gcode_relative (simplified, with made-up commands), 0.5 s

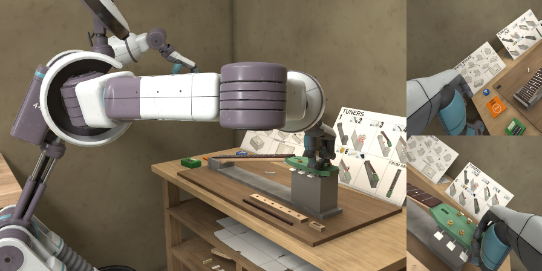R 728 -251 168, 6 2 -100, 94 33 6, 0, tips 24 44 133, 27 72 136, 9 54 81. L 561 517 351, 0 0 -100, -100 0 0, 42, tips 22 -16 147, 21 -101 148, 9 -55 93. Base. Camera -19 -1274 566, 33 92 -23, 94 -35 -4

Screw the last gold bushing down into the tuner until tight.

T1 G91 G1 X-2.3 Y-1.0 Z0.1 A-0.3 B-0.1 C-45.2 S0.0
T1 M100 (index) 0.5 -1.0 -0.4
T1 M100 (middle) 0.0 1.4 -2.4
